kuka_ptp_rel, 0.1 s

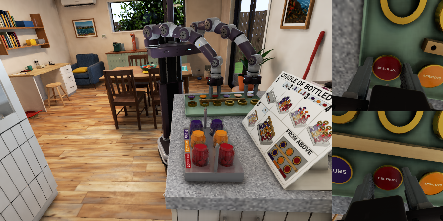R joints -36 86 4 44 0 46 35, 494 127 33, -1 0 -100, 1 -100 0, 49. L joints 17 82 13 39 0 46 -35, 572 347 32, 0 0 -100, -31 -95 0, 49. Torso joints 942. Base. Camera 1524 -465 480, -88 21 -43, 26 96 -6

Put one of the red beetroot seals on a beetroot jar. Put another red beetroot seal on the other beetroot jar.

R: GRIP(44.8)
L: PTP_REL {A1 0.03, A2 -0.21, A3 0.17, A4 0.23, A5 0.00, A6 -0.18, A7 -0.03}
L: GRIP(44.9)
